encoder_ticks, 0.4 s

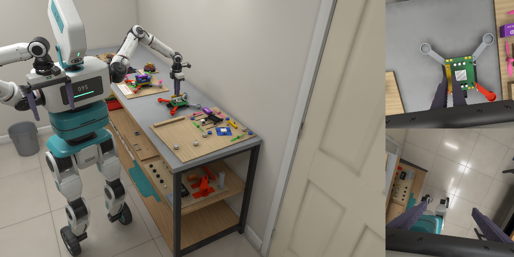R joints 155 42 -113 106 -39 102 -121, 318 -194 403, 0 0 -100, 0 -100 0, 128. L joints 50 135 -101 88 -54 54 15, -4 705 76, 0 0 -100, 97 -22 0, 12. Torso joints 395. Base. Camera 1452 -514 1020, -61 58 -54, 67 74 3
3816,2531,764,3253,1600,3205,671,128,2614,3582,897,3046,1433,2667,2220,12,395,0,0,2048

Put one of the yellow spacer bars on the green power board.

3816,2531,764,3253,1599,3205,671,128,2626,3558,864,3040,1429,2635,2222,0,395,0,0,2048
